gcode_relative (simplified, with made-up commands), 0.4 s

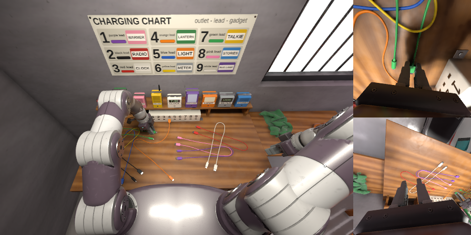R 297 -418 1027, 23 21 -95, -48 87 7, 26. L 516 154 838, -3 -26 -97, 99 -16 1, 16. Base. Head 0 52. Camera 18 -1 1619, 61 0 -79, 0 -100 0

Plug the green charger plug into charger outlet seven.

T1 G91 G1 X-0.5 Y-0.1 Z0.1
T2 G91 G1 X-1.0 Y-3.1 Z42.9 A0.0 B0.0 C10.5 S0.1
